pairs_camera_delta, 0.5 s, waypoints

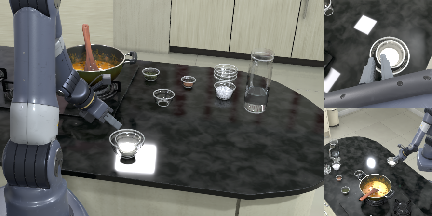R -140 46 1480, 56 53 64, 56 32 -76, 14. Camera 861, 4 -87 -49

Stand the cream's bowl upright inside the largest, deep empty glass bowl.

position x=-44 y=-52 z=-62 rotation rx=-0.1 ry=-0.2 rz=+0.2 grip=+63
